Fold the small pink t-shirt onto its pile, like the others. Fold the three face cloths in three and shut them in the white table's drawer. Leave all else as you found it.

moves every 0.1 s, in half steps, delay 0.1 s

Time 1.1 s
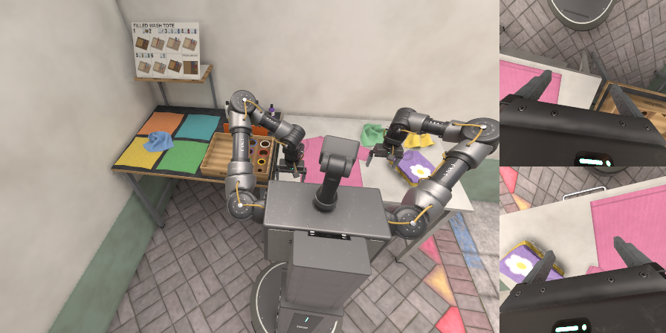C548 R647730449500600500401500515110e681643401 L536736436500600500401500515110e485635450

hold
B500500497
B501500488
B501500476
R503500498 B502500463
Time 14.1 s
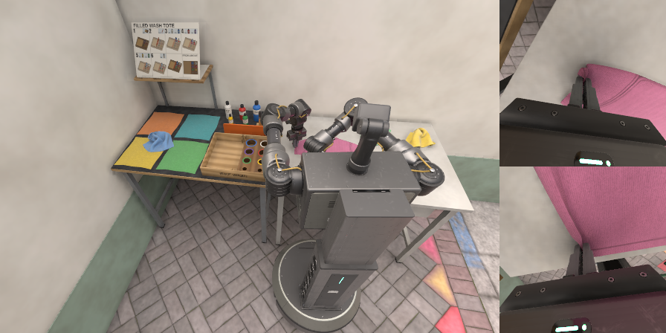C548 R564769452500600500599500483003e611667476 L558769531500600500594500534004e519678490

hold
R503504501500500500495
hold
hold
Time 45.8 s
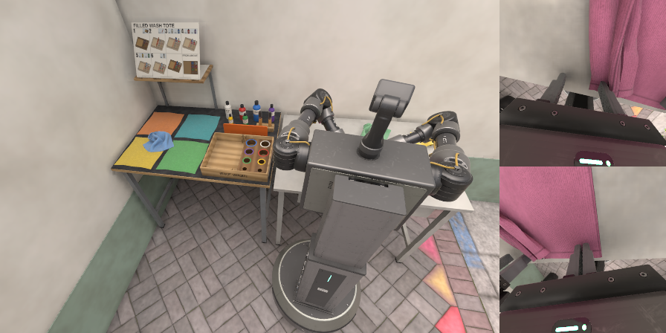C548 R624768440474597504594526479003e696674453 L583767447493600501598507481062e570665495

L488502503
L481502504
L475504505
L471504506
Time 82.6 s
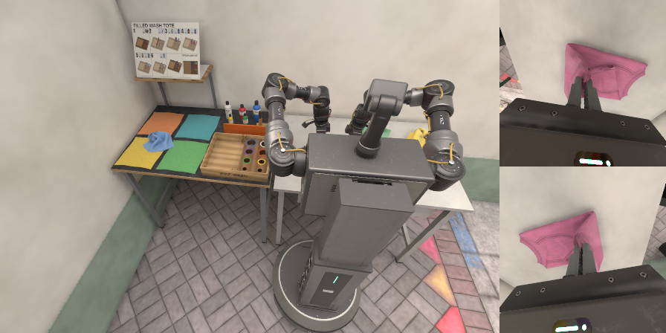C548 R621736497483599497479494402003e681647469 L588736504515599493521504598007e522645497

R512530563e470516513 L512530563498500501500
R514534562498500501500 L514534562498500501500
R513536560497500499500 L514536559496500500500
R512536556496500500500 L512536556497500499495
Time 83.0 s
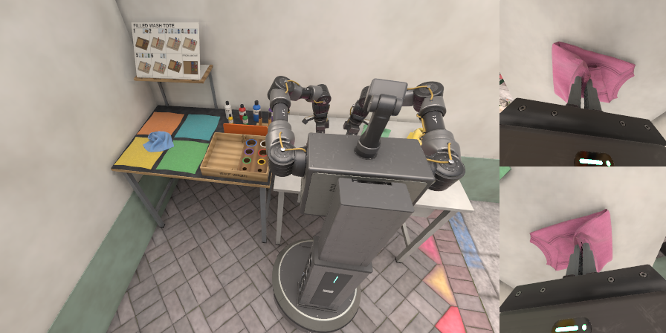C548 R624743510483598495480491402003e674652472 L591742517514598490521507598007e531651497

R509536550 L509536550498500501500
R508534544498500501500 L508536544498500501500
R507534540498500501500 L510534540498500501500
R509536539497500499500 L509536539498500501500
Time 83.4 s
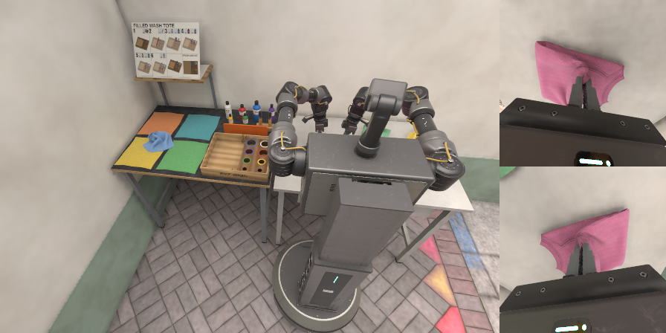C548 R626750520483598492480489403003e664659475 L593750527514598487521510597005e542658496

R508538537497500499500 L508538537497500499500
R506540534 L506540534497500499500
R506538529497500499500 L506538529498500501500
R506534526 L506532526
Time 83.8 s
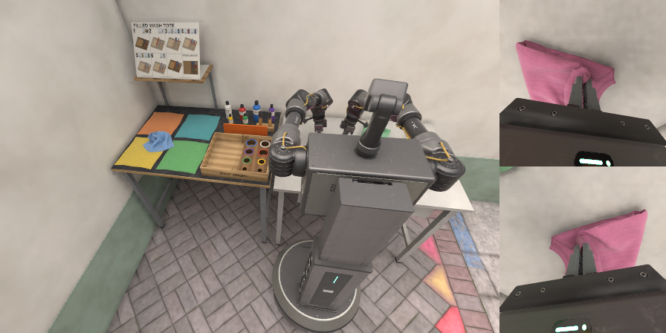C548 R627758528482598490481487403003e651668476 L594758535514598485521512597005e554669492

R503526521 L507526519500500500500
R501516513500498500500 L503516512
R501506506 L501508506
R501502502
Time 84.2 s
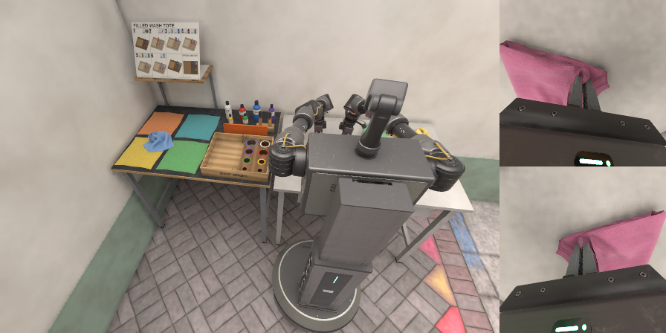C548 R628763531482598489481486403003e643675475 L595763538514598485521512597005e561676488

L500502500498500501500
hold
L501500497
hold
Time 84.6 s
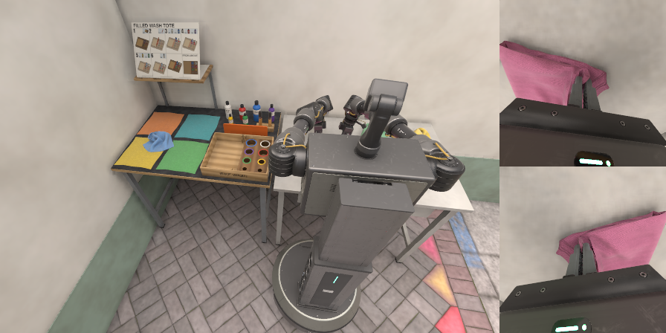C548 R628763532482598489481486403003e643675475 L595763538513598484521513597005e561676488

hold
hold
R501500502502500499510 L499498503503500501510
R500498504504500500512 L501498506504500500511
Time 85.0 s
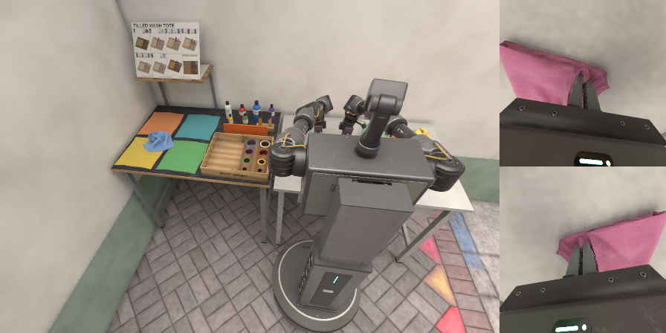C548 R628763532483598490481486403003e643675475 L595763538513598485521512597005e561676488

R501498509506502499500 L501498509506500499500
R502496511506502499515 L502498511508498498512
R502498511509500499500 L502496511509498499500
R502498511509500499510 L502496511509500499510
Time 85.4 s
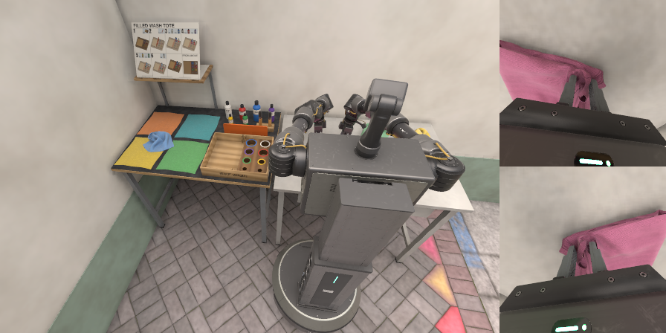C548 R628763534483598495481491402025e645673475 L596762541515598490520507598025e559674489

R503498512509500499500 L502498511509500499500
R503498512508500498509 L503498512508500498509
R503498512509502499500 L503498512508500498500
R502498511509502499504 L503498512509498499504
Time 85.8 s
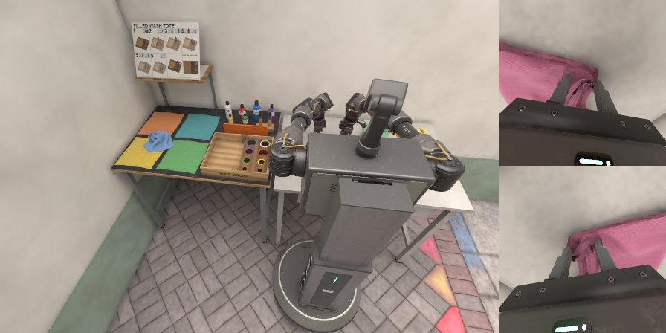C548 R629762536484599501480497402044e649672475 L596762543516599496521501598044e557673490

R503498510509500499500 L503498510509498499500
R501496506508500498500 L502496508509500499500
R503492505508500498500 L499492505508500498500
R502486503509500499500 L498488504508500498500
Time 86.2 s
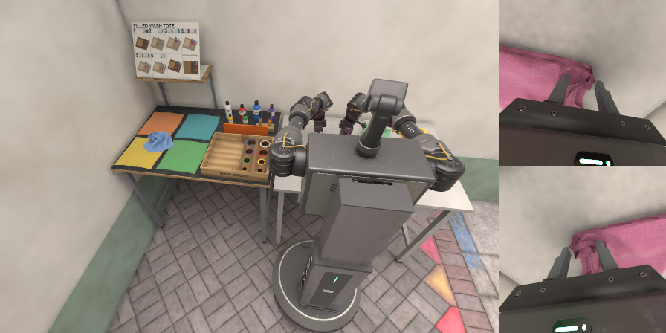C548 R629761538485599507480504402048e654670476 L597761545516599502520495598048e553671492

R502482503509500499500 L499482503506500499500
R504478502506502499500 L499478503507498500500
R503480501504502500500 L498480501506498499500
R500484500504500500500 L498484501
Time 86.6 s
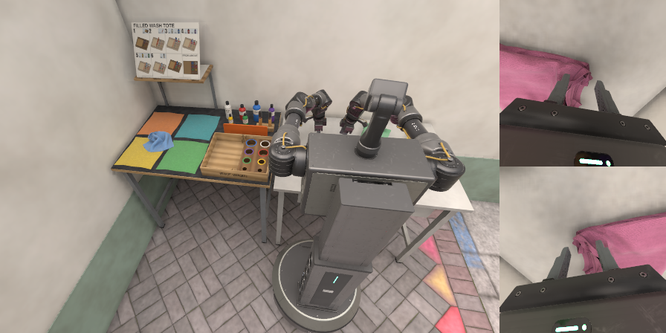C548 R630757538486598512479509403048e659666475 L596757545517598507519490598048e547667494

L498490501502500499500
R500498500
hold
hold
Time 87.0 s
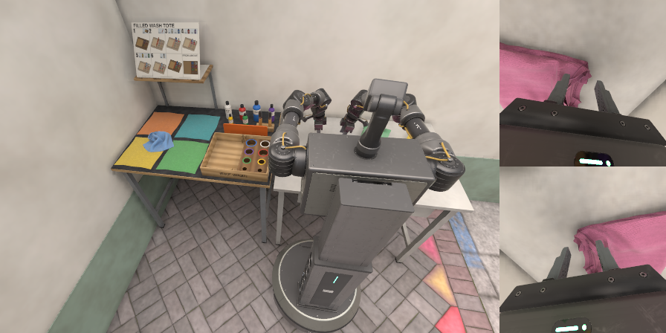C548 R630756539486598513479510403048e661665475 L596756545517598508519489598048e546665495

R498494497498506501506 L495494496
R496486493496510500514 L490484494499500498500
R493476488496518500500 L482472490500500496500
R488472484493524500511 L477464486500500496500
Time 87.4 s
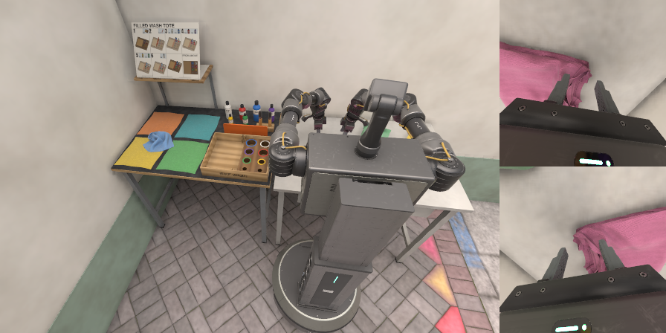C548 R629754537487598512472508404062e661664475 L594753544518598508519489598048e541663496

R488474484493528500500 L474460483499502494500
R484482481491532501507 L474466480499502494503
R483492480490538499500 L471474475499500494500
R479498477490544499509 L471482466499500494505
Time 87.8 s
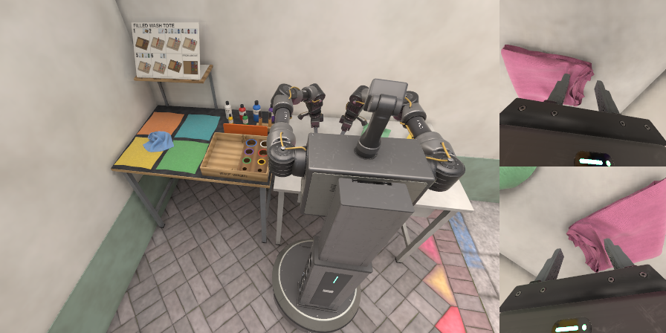C548 R626750534489599509450502413077e660662475 L589746540522597508519488597051e528657498

R474502476490552499500 L466484459501500495500
R469504472489560497509 L463484450501498495500e422480498
R465506469489566497500e473504502 L460484440500498493500
R463508469491570496508e470500504 L457486432500498493505
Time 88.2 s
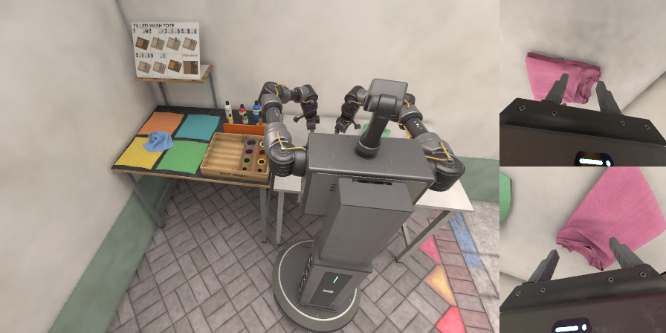C548 R620751528493600505419498441095e656664476 L581743530527596509517486598053e511654498

R461508470492570495500e467498503 L455486429501498495500
R461510470492570495505e465500500 L455486424501498495504
R467510473493564497500e470500504 L454488423501498495500
R472510477496556498500e478500502 L456488422501498495503
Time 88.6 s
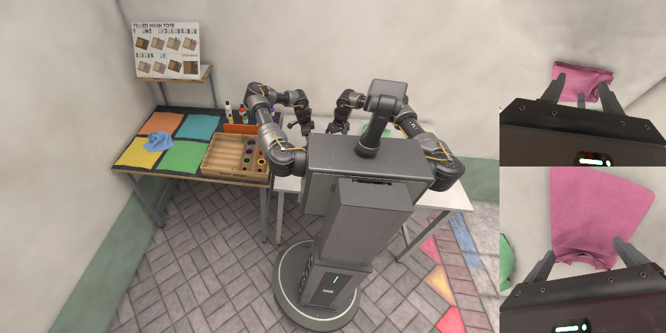C548 R612753522498600502401499486108e650664476 L572740515531595511515484598062e495652494

R478512483496544498500e477504500 L457490423501498495500
R483512487497534499500 L459490427501498495500
R490514492499522498500 L463492434501498495500
R497520495500514500500 L469494440501498495504
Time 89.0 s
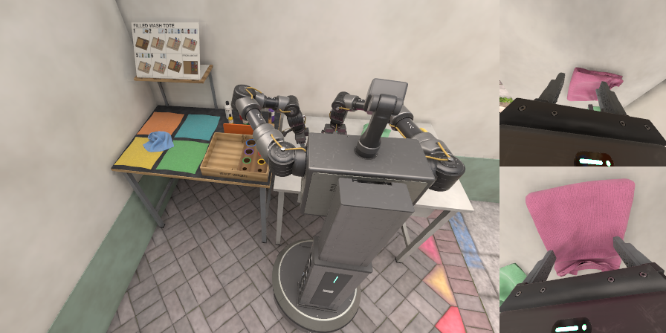C548 R609756519500600500401500513108e646666476 L563738499534593514512481597065e482652490

R498524497500510500500 L473494446
R499526498500508500500 L476496456501500497500
R499522498500506500500 L484498470
R500514500 L490498480502500499500
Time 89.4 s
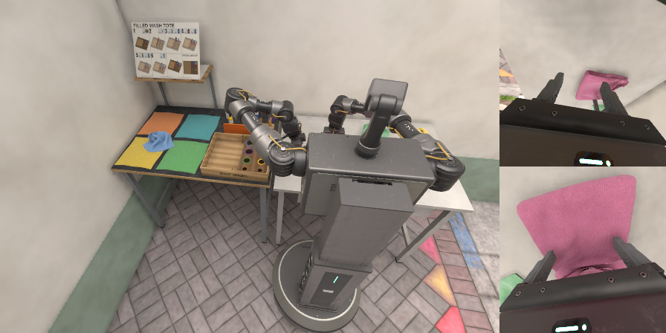C548 R608760519500600500402500519108e645670476 L558737490537592515511480597069e475653486

R499508498
L498500497
hold
hold
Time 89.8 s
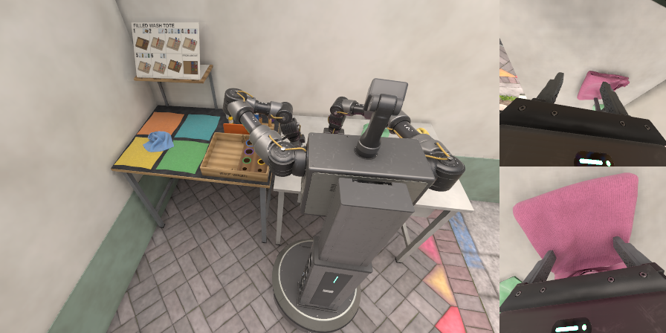C548 R608762518500600500402500519108e645670476 L558737489537592516511479597069e475653486

R500502500
R500506500
R500512500
R500516500
R500518500
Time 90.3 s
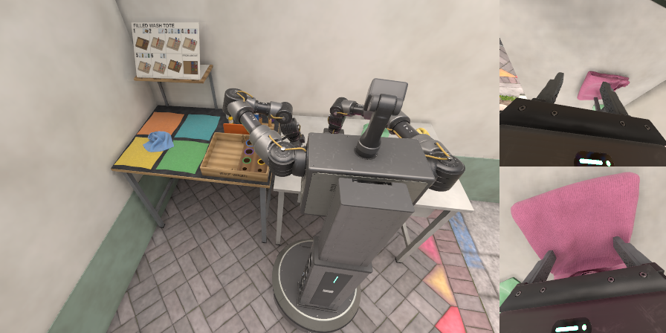C548 R608763518500600500402500519108e644672475 L558737489537592515511479597069e475653486

R500516500
R500514500
R500510500
hold
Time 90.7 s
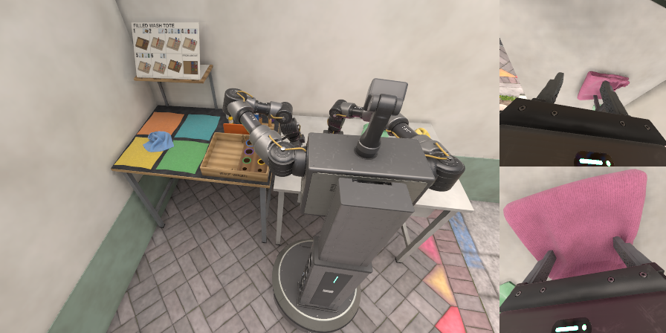C548 R608767518500600500402500519108e644674475 L558737489537592515511479597069e475653486

hold
R501502497500496500500
R503502493500490500500
R503502489500482500500
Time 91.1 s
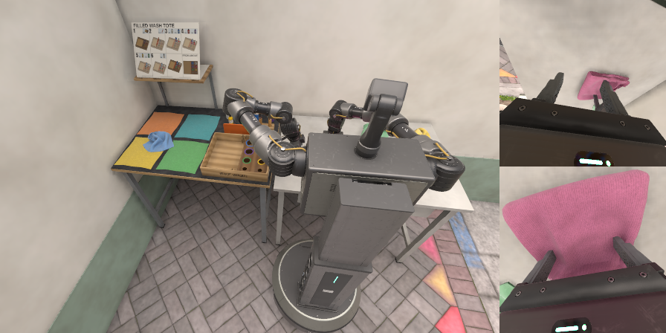C548 R608767518500600500401500516108e644674475 L558737489537592515511479597069e475653486

R504502484500476500500
R505502481500470500500
R507502477500464500500
R506504475500460500500
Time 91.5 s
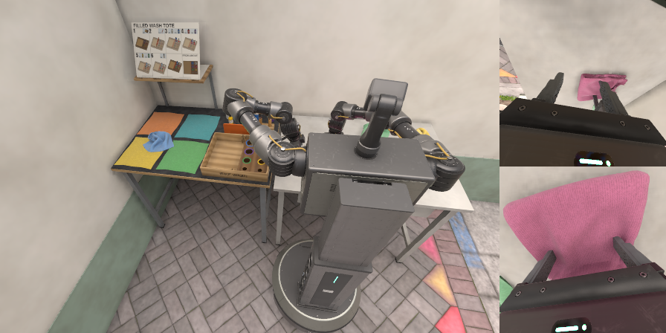C548 R609767515500600501400500496108e649672475 L558737489537592515511479597069e475653486

R505502474500458500500e520482502
R505502474499460498500
R507502473499462498500
R505504476498466501500
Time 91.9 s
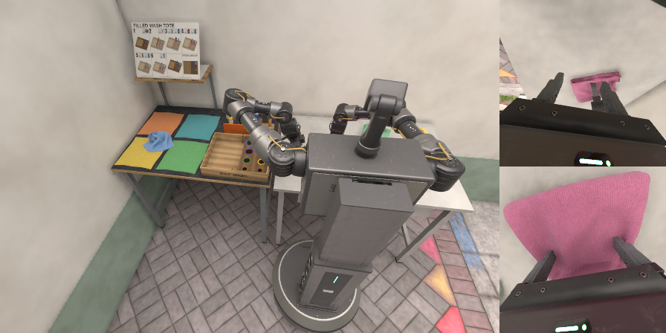C548 R610767509500600501405500468108e653669476 L558737489537592515511479597069e475653486

R505502481498470501500
R505502485499478498500
R503502489499484498500
hold
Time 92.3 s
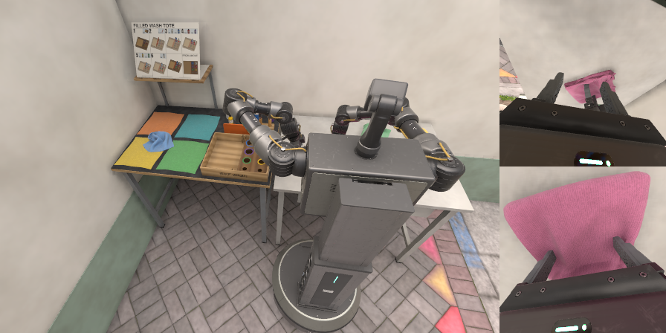C548 R610767507500600501412500453108e654668476 L558737489537592515511479597069e475653486

hold
hold
hold
hold
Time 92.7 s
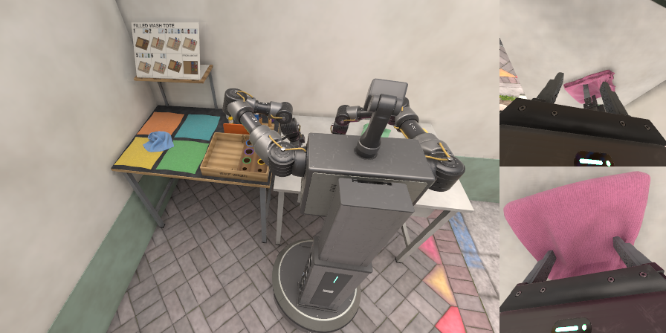C548 R610767507500600500412500452108e654668476 L558737489537592515511479597069e475653486

hold
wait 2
R502504496500496500500
R503504493500492500500
R506502490500486500500
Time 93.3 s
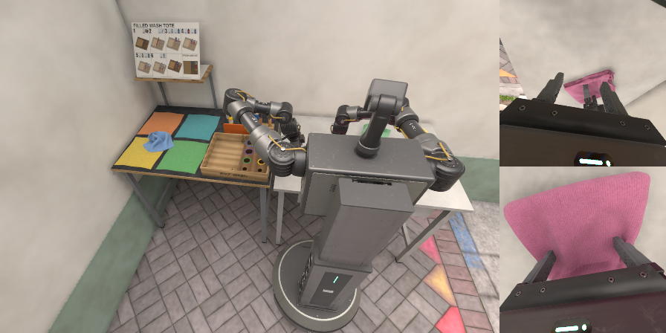C548 R611767506500600501413500451108e655668476 L558737489537592515511479597069e475653486

R508502486500482500500
R510502482500476500500
R511502479499470498500
R513504476499464498500
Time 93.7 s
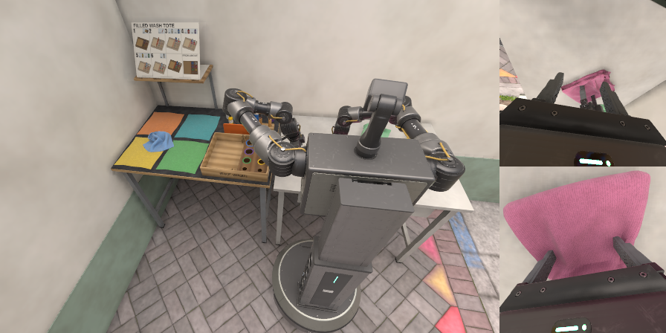C548 R612767504500600501421500439108e658667475 L558737489537592515511479597069e475653486

R514504473500460500500
R515502470498458501500e518482499
R517502469497456499500
R518502468499452498500
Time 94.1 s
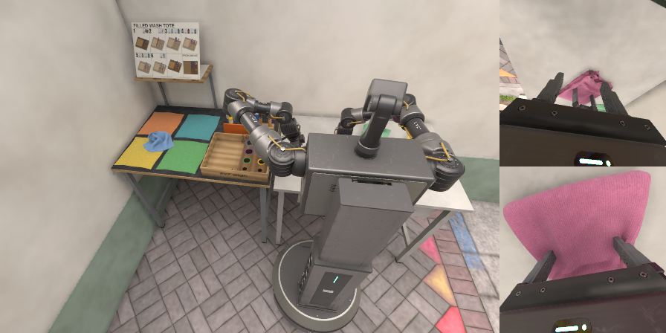C548 R615767498499600500441500419108e661663475 L558737489537592515511479597069e475653486

R517502466500452500500
R517504466500452500500
R517504466499452498500
R515502467499452498500
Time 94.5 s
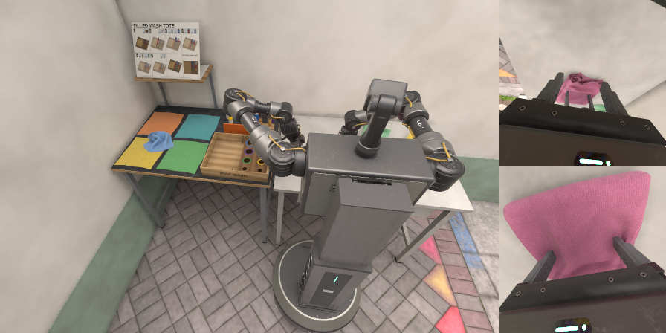C548 R618767492500600501472500404108e665661475 L558737489537592515511479597069e475653486

R515502467500454500500
R517502469500454500500e512484497
R515504470500456500500e508490498
R514502473499458498500e517504497
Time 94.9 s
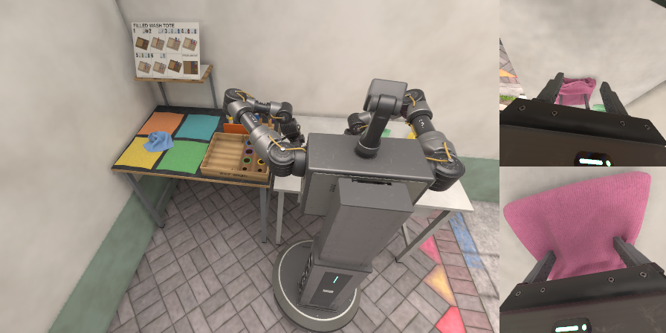C548 R621767486500600501504501400108e668658474 L558737489537592515511479597069e475653486

R514502473497460499500e523512496
R515504475500458500500
R515504475500456500500
R514502473500454500500
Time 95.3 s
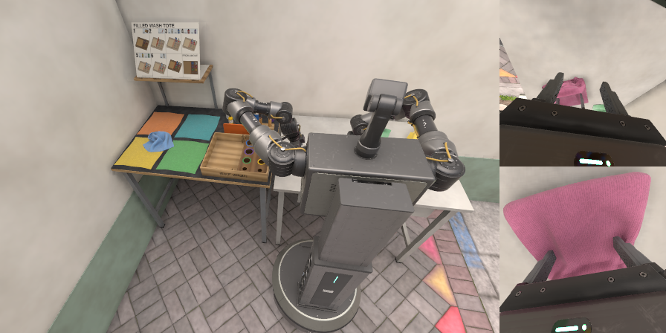C548 R624767481500600501533501406108e671659473 L558737489537592515511479597069e475653486

R514502473499454498500e514506496
R515504475499454498500e525514495
R515504475500454500500
R517502474500454500500
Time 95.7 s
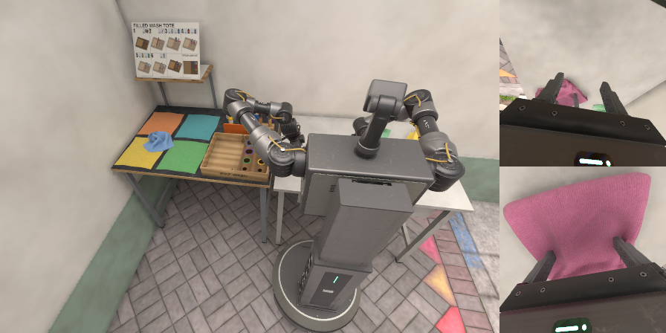C548 R626767476500600500561500421108e675660472 L558737489537592516511479597069e475653486

R516502472500454500500
R514502473500456500500
R512502474500458500500
R512504474499462498500
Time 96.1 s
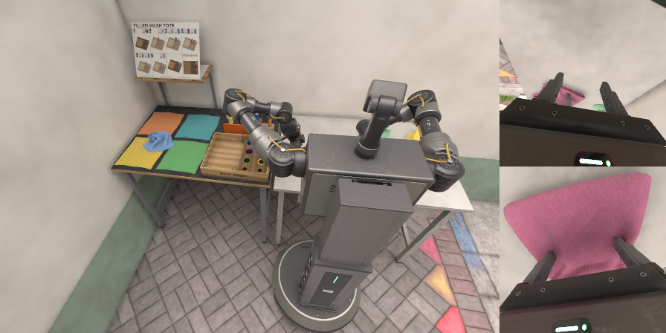C548 R629767471500600501582501443108e678659472 L558737489537592516511479597069e475653486

R512504474499464498500
R510502473500468500500e519518496
R509502472500472500500
R509504472498478501500
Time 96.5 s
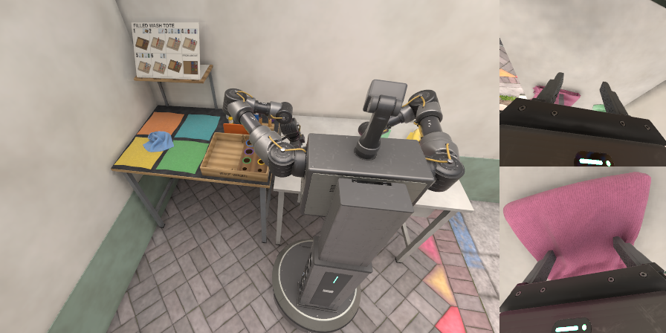C548 R631767466500600501594500465108e680661471 L558737489537592515511479597069e475653486

R505504474500482500500
R501502471500486500500
R499502468500490500500
R501502462497492499500
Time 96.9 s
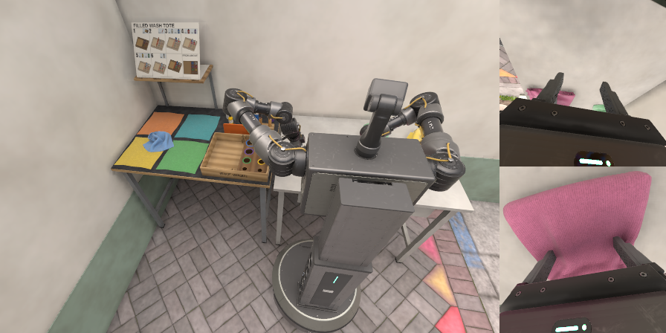C548 R631767460500600501597500476108e680662471 L558737489537592515511479597069e475653486

R500504461497492499500
R500504461500492500500
R499502459500492500500
R497502460500494500500
